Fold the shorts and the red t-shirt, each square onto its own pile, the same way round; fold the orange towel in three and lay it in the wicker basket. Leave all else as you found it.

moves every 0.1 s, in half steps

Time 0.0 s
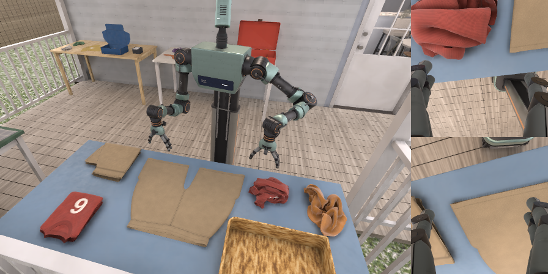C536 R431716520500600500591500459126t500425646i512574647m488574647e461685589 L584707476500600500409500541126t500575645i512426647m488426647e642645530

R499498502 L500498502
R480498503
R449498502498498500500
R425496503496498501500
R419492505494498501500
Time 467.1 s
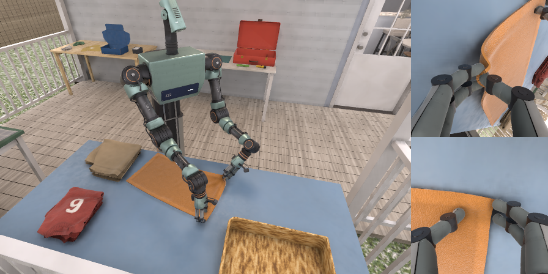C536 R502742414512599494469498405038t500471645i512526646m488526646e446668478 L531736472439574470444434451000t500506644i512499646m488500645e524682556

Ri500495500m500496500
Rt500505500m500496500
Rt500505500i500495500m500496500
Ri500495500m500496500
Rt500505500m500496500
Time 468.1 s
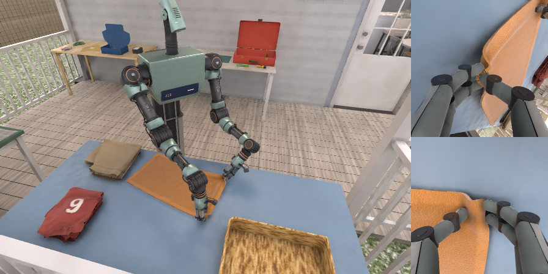C536 R502742413512599494469498405022t500475645i512513647m488515646e446668478 L531736472439574470444434451000t500506644i512499646m488500645e524682556

Ri500495500m500496500
Ri500495500m500496500
Ri500495500m500495500
Ri500495500m500495500
Ri500495500m500495500
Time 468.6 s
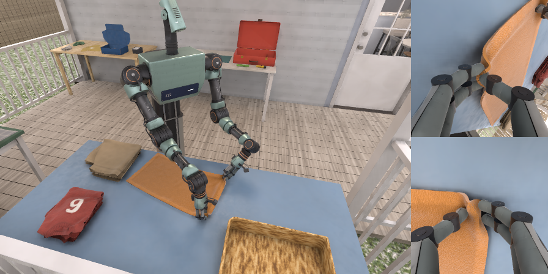C536 R502742413512599494469498405016t500475645i512506647m488509647e446668478 L531736472439574470444434451000t500506644i512499646m488500645e524682556

Ri500495500m500495500
Ri500495500m500495500
Rm500495500
Rm500495500
Rt500507498i500494497m500495498
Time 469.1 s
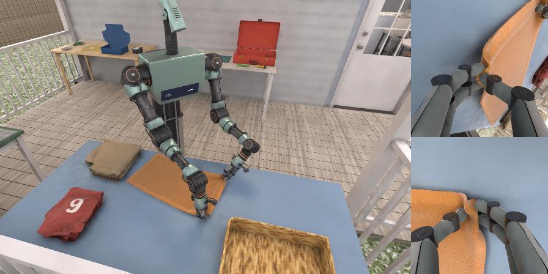C536 R501742413512599494469498405012t500474645i512501647m488504647e446668478 L531736472439574470444434451000t500506644i512499646m488500645e524682556

Rt500520493i500484492m500487493
Rt500532485i500476485m500479486
Rt500532484i500476484m500479486
hold
hold
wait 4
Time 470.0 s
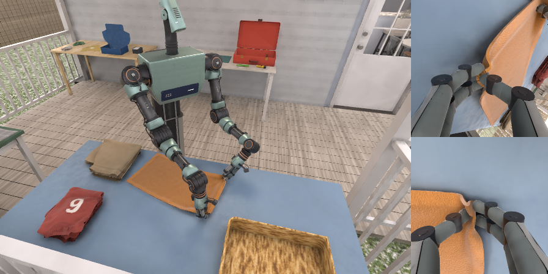C536 R502743414512599494469498405002t500479644i512498646m488499644e446668478 L531736472439574470444434451000t500506644i512499646m488500645e524682556

R497476503507496494500 L502478500494506499500
R497452505515494486500 L506460499485514497500
R496438501519492483500 L509450496481516496500
R496438501518490481500 L507450496481516496500
R496438499516490482500 L507448496481516498500
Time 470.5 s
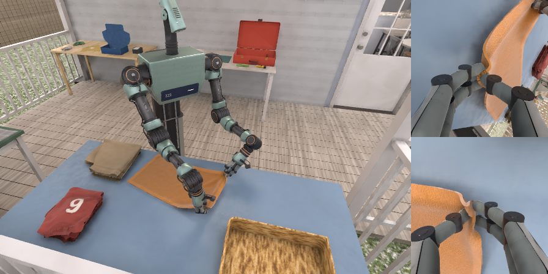C536 R501732414523597506475512404002t500479644i512497646m488499644e442669475 L533727471438571468438430465000t500506644i512499646m488500645e526682557

R496442501514490482500 L509450496481516498500
R496440501512490483500 L509448496481516496500
R499440502510490481500 L509448494481516496500
R497444503508490482500 L509450494481514496500
R497444505508490482500 L509450496481514496500
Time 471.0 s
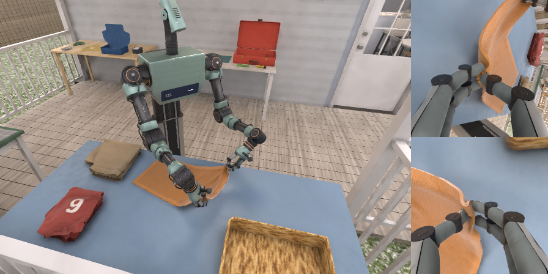C536 R501717415537591518486525404002t500479644i512497645m488498644e437668471 L535714469435568465432428486000t500506644i512499646m488500645e530681556

R497444505506490482500 L509450496480516494500
R499442504506490482500 L509450496480516494500
R499444502504490483500 L511448493480514494500
R499444502502490483500m500481488 L509448494480514494500
R497446505502490483500 L509450494480514494500
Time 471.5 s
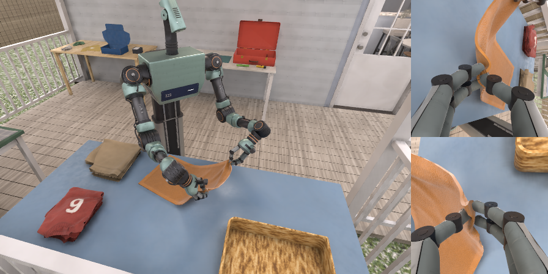C536 R501703415548584526499530405002t500479644i512497645m488498644e432668468 L538701467434564462428431508000t500506644i512499646m488499645e534679555

R497444507502490481500 L511448493480514494500
R497446507500490482500 L511448495480512494500
R497446505498490484500 L509450496480512494500
R497444505498490484500 L509448494480514492500
R499446504496490482500 L509448494480514492500
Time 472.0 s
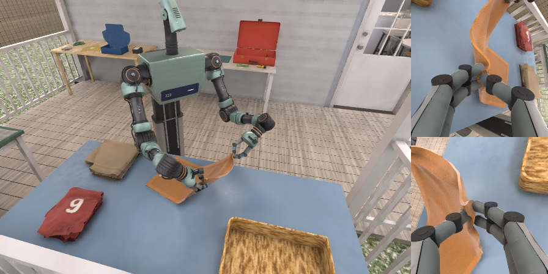C536 R501688416558575530512529405001t500479644i512497645m488498644e429667465 L541688465433561458426438528000t500506644i512499646m488499646e539677553

R499446504496490482500 L511448493480512492500
R497446507496490482500 L511448493480512492500
R497446507496490484500 L511448495480512492500
R499446506494490485500 L509448496480512492500
R499446504494492483500 L509448494480510492500
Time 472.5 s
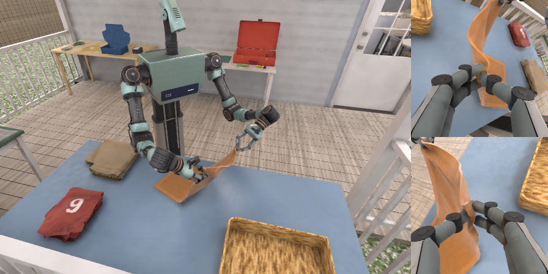C536 R501674417566568533524522405001t500480644i512497645m488498644e426666462 L544675463432558455427450546000t500506644i512499646m488499646e545673551

R497446505494492483500 L509446494480510492500
R497446505494490485500 L509446494480512492500
R499444506492490485500 L509446494479512491500
R499448506492492485500 L509448494479510491500
R497448505492492485500 L509448496480510492500
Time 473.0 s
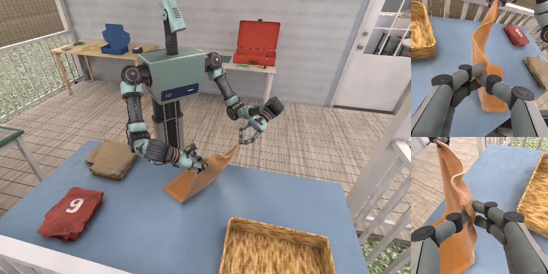C536 R501661418572560534534512407001t500480644i512497645m488498644e424663459 L547661461432555451429466561000t500506644i512499646m488498646e550669548

R497446505490490486500 L509446496480510492500
R499446506490490486500 L509446496479510491500
R499446506490492486500 L509446494477510491500
R499446504490492486500 L509446494477508491500
R497448505490492486500 L507448496480508492500
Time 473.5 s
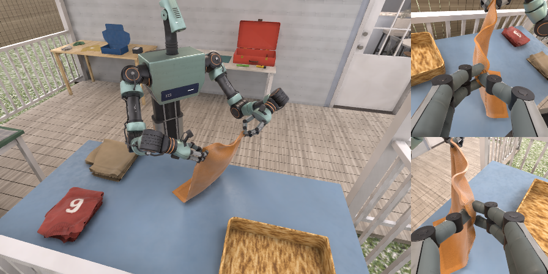C536 R501647419577554535542499409001t500480643i512497645m488498644e423660455 L550647459432551447432484572000t500506644i512499646m488498646e555664544

R497446505490492486500 L509446496479508491500
R499446504490492486500 L509446496479510491500
R499448504490494486500 L507446496477508491500
R499448504489494486500 L507446496477508491500
R497446505489494486500 L505446497480508492500
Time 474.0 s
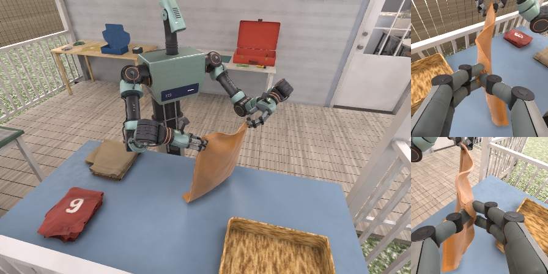C536 R501633420581547535547485413000t500480643i512497645m488498644e422656452 L552633457432546443438504578000t500506644i512499646m488498646e559658541

R497446507489492486500 L505446497480508492500
R499446504489492486500 L505446497477508491500
R499448504489494486500 L507448496477508491500
R499444504489494486500 L507444496477508491500
R497446505489494486500 L505446497477508491500
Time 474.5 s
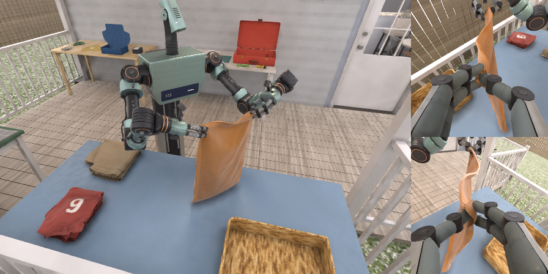C536 R502619420584540536549470418000t500480643i512497645m488498644e423651448 L554619455431540440445524580000t500506644i512499646m488498646e563652538

R497446503489494486500 L504446499477506491500
R497446503489496486500 L504444499477506491500
R499450502490496486500 L504450499479506491500
R499468502 L502468500486504495500
R499486502497498497500
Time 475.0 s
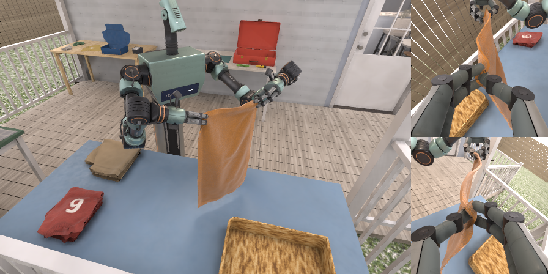C536 R501607420587534536548458423000t500480643i512497645m488498644e423646445 L556607454430534437451542577000t500506644i512499646m488498646e566646535

L499498502
hold
hold
hold
L497498505
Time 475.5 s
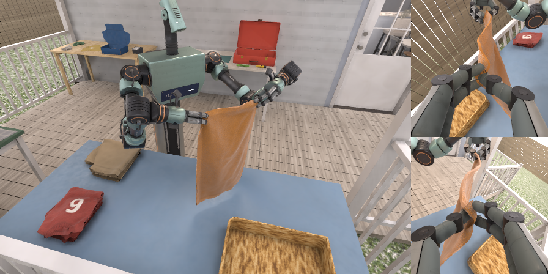C536 R501607420587534536549458424000t500480643i512497645m488498644e424646445 L556607454430534437451542577000t500506644i512499646m488498646e566646535

hold
hold
hold
hold
hold
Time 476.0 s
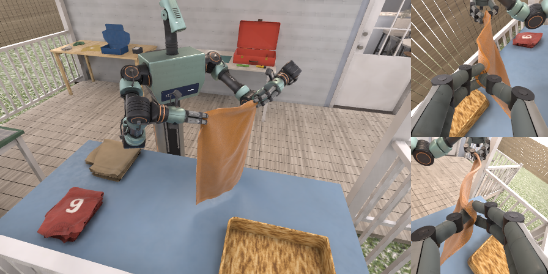C536 R501607420587534536549458423000t500480643i512497645m488498644e424646445 L555607454430534437451542577000t500506644i512499646m488498646e566646536

hold
hold
hold
hold
hold
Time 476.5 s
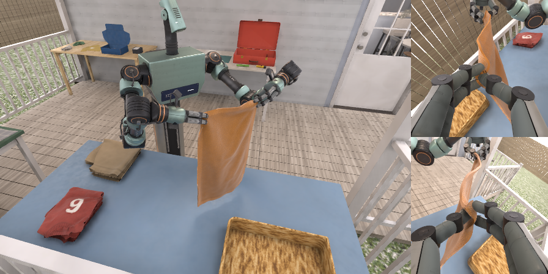C536 R501607420587534536549458423000t500480643i512497645m488498644e424646445 L555607454430534437451542577000t500506644i512499646m488498646e566646536

L497496503
B500503496
B499511487
R499498504 B498521475
B498532464
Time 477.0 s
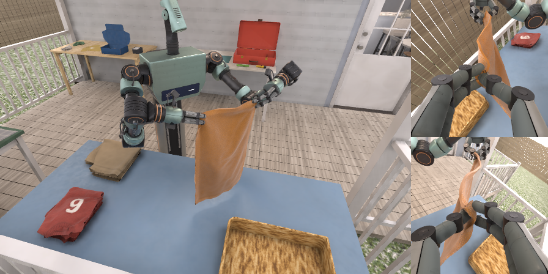C536 R499607420588534533546458422000t500480643i512497645m488498644e423646449 L554607452428535440454542579000t500506644i512499646m488498646e568646534

B498542452
L508500508498500500500 B498549443
L507500504 B498555435
B498562428
B498567422
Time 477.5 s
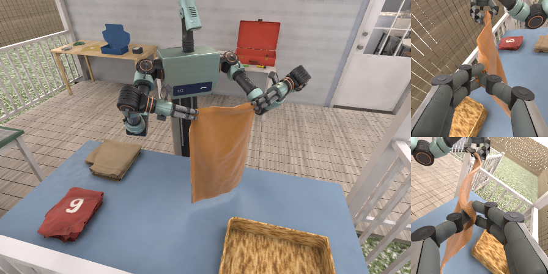C536 R492607427593534516530458415000t500481643i512497645m488498644e422646471 L552607448418534454469542585000t500506644i512499646m488498646e583646523

B498567422
Rm500480488 B499570418
B499568421
B499566422
Rm500480487 B499560429
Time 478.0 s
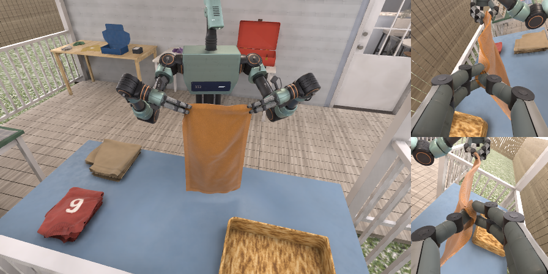C536 R484607439593534486502458409000t500481643i512497645m488499644e429646500 L547607440408534482497542591000t500505644i512499646m488498647e598646504

B499556433
B498548443
B498540452
B498531463
B498522473
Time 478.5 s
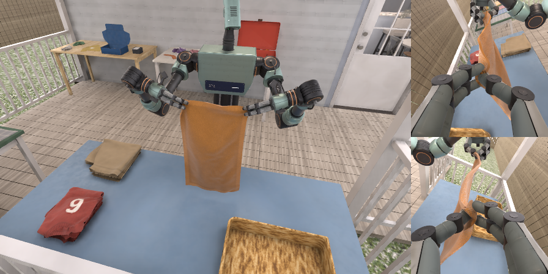C536 R480607448588534468484458411000t500481643i512497645m488499644e438646518 L542607436406534501516542589000t500505644i512499646m488497647e604646489

B499512485
hold
hold
hold
hold
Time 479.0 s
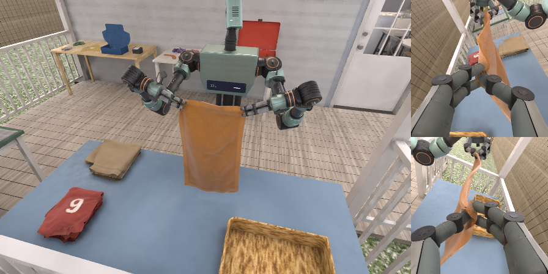C536 R478607449588534466482458411000t500481643i512497645m488499644e439646521 L540607436406534503518542589000t500505644i512499646m488497647e605646487

hold
hold
L503498503
hold
hold
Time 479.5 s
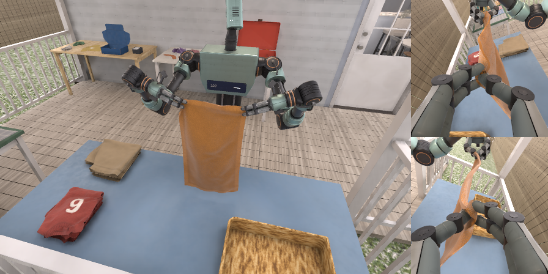C536 R479607449588534466482458411000t500481643i512497645m488499644e439646521 L541607436406534503518542589000t500505644i512499646m488497647e605646487

hold
hold
hold
hold
hold
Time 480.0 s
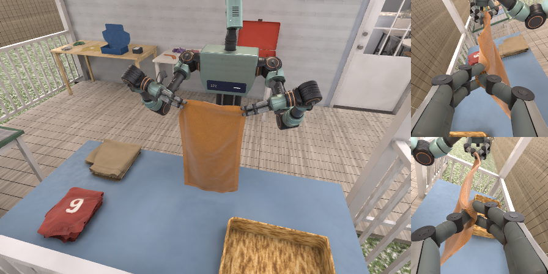C536 R478607449588534466482458411000t500481643i512497645m488499644e439646521 L541607436406534503518542589000t500505644i512499646m488497647e605646487

hold
hold
hold
hold
hold
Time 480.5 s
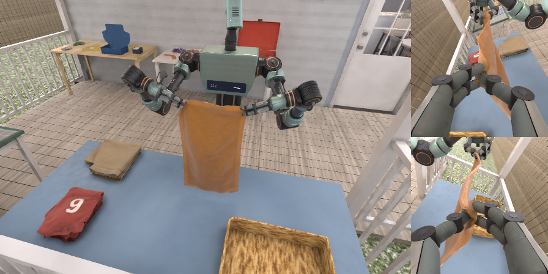C536 R478607449588534466482458411000t500481643i512497645m488499644e439646521 L541607436406534503518542589000t500505644i512499646m488497647e605646487

hold
hold
hold
hold
hold
hold
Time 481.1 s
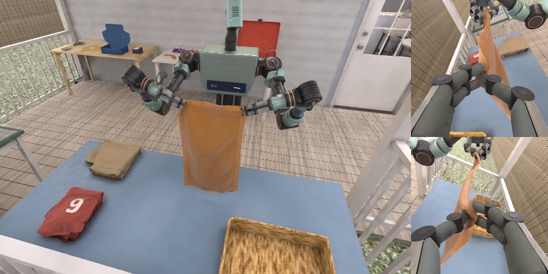C536 R478607449588534466482458411000t500481643i512497645m488499644e439646521 L541607436406534503518542589000t500505644i512499646m488497647e605646487

hold
hold
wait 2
R493498477497502503500 L496498476496500499500
R484498450493502504500 L492498448491500498500
R481498437491504504500 L489498435489500498500
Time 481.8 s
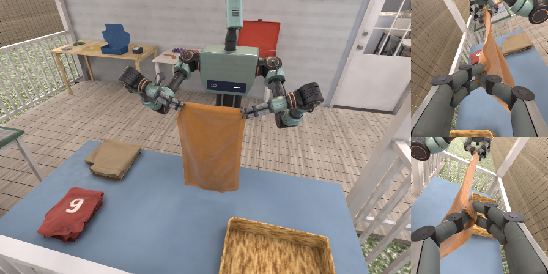C536 R476607442587534464482454413000t500481643i512497645m488499644e441643518 L540607429406535502519545587000t500505644i512499646m488497647e602643485

R480500435491504506500 L490500432487500499500
R483502438491504506500 L489502437487500499500
R487506444491504506500 L490504441489498498500
R488514451491504504500 L490512449490498500500
R491524463491502504500 L491522461490498500500
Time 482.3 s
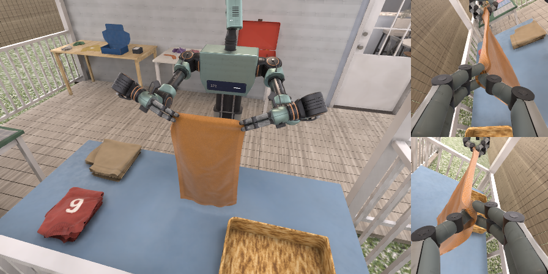C536 R472610426584535459482447417000t500481643i512497645m488499644e444635512 L537610412406535499519553583000t500505644i512499646m488497647e596633480

R496536493 L498536490
R504544524 L505544521498498499500
R510542549500502500500 L511544547
R514534560 L514534560500498498500
R515530562502502501500 L515530564
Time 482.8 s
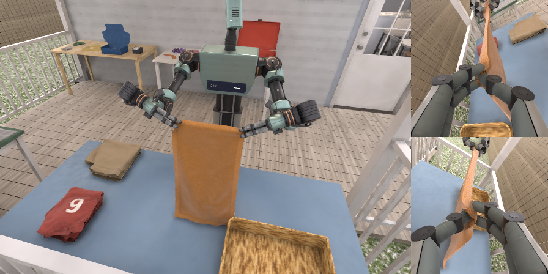C536 R474621434583536458482446418000t500481643i512497645m488499644e443646518 L538620420407537496518554582000t500505644i512499646m488497647e599644485

R515532562 L515532562502500500500
R512532559 L514532558
R511534557502500501500 L511534557501500498500
R511538557 L513538556501500498500
R511542555 L513540554
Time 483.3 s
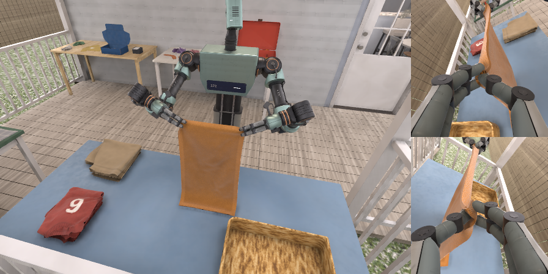C536 R477630449582538457481447417000t500481643i512497645m488499644e440659532 L542630434407538496518553583000t500505644i512499646m488497647e608658496

R512544553 L512544553
R512544553502500500500 L512544553501500498500
R510544551 L512546553
R510544553502500501500 L512544553
R510544553 L512544553
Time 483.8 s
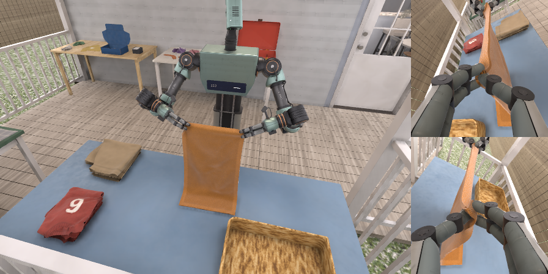C536 R480642462582539458481448417000t500481643i512497645m488499644e437668548 L544642448408539496518552584000t500505644i512499646m488497647e617667509

R512544553 L512544553
R512544551502500500500 L512544551501500498500
R510544551 L512544551
R510544551502500501500 L512542551
R510544551 L512544553502500500500
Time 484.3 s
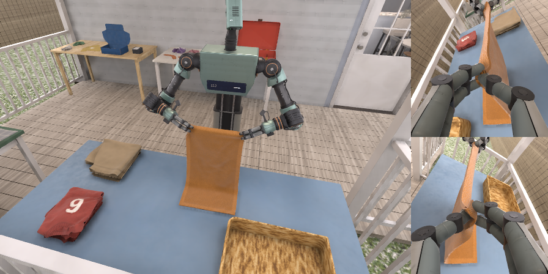C536 R483655475581540458481449416000t500481643i512497645m488499644e433672566 L547654461408540496518551584000t500505644i512499646m488497647e629671524

R512544551 L512544551
R512544551 L512544551501500498500
R510542553502500501500 L512542551
R510544553504500501500 L512544553501500498500
R510544553504500501500 L510544553501500498500
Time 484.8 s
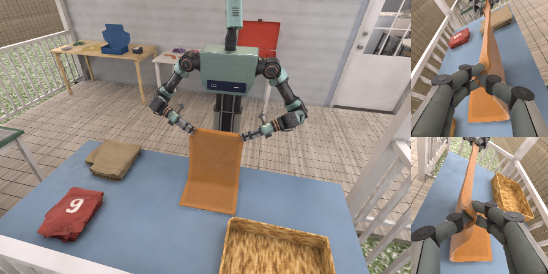C536 R486667488581541459481451415000t500481643i512497645m488499644e429670585 L550667474409541496519549585000t500505644i512499646m488497647e641668540

R510544553504502501500 L513544554503498497500
R510542553504502501500 L512542553503498497500
R512542553504500501500 L512542553503500497500
R512544553504500501500 L512542553503500497500
R512544553504500501500 L512544553503500497500
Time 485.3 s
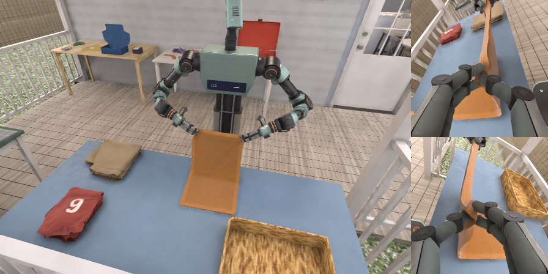C536 R489679502580543459481454413000t500481643i512497645m488499644e426664601 L553678488410544496519546587000t500505644i512499646m488497647e651661553

R510542553504500501500 L512542553503500497500
R510542553504500501500 L512542553503500497500
R510542553504502501500 L512542553503500495500
R510542551505502503500 L512542553503498495500
R510542553505500503500 L512542553503498497500
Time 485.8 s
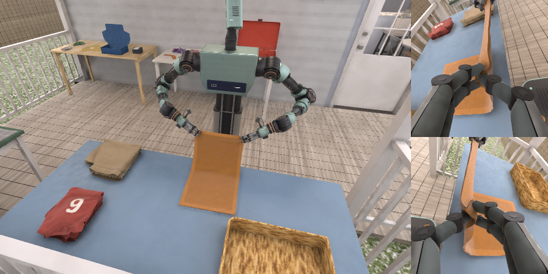C536 R492690515579546460481457412000t500481643i512497645m488499644e426658614 L556690501411546497519543588000t500505644i512499646m488498647e657654564

R512540553506500501500 L512542553505500497500
R512538553508500500500 L510538553507500494500
R511538555511500502500 L511536555509500494500
R511538555511502502500 L513536556509500496500
R513536554510502500500 L513538554509500496500
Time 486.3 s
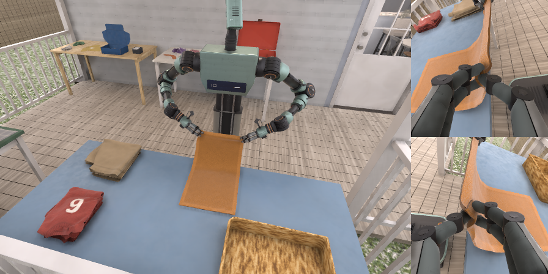C536 R495701529579550463480464409000t500481643i512497645m488499644e431654625 L559701516413549500520536591000t500505644i512499646m488498647e658649574

R513536556510500500500 L513538554509498494500
R510534551511500502500 L512534551509498494500
R506522534 L508522533
hold
L500500500
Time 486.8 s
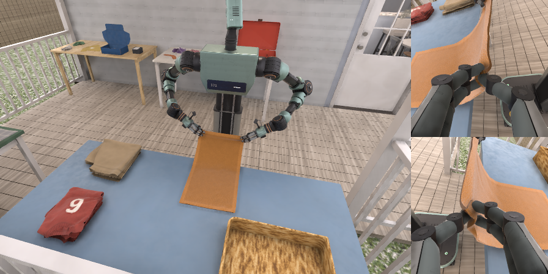C536 R497707538578552466480469407000t500481643i512497645m488499644e436651632 L561707524415552501520531593000t500505644i512499646m488498647e657647581

hold
hold
R500500500
hold
L501500498
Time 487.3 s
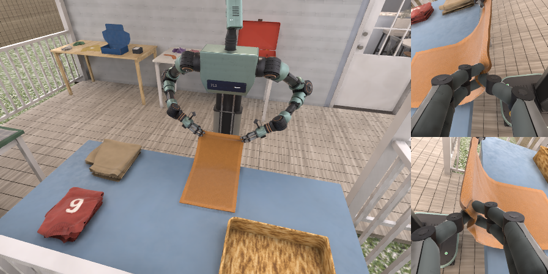C536 R497707538578552466480469407000t500481643i512497645m488499644e436651632 L561707524415552501520531593000t500505644i512499646m488498647e657647581

L501500496
hold
hold
hold
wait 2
R505498519504500499500 L502498518504500499500
